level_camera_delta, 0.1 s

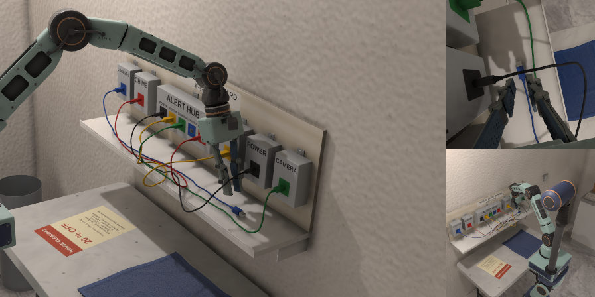R 75 766 1486, 25 94 -23, -77 5 -64, 22. Base. Camera 835, 3 41 91, 100 -7 0

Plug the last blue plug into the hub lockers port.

R504516493 B500500500
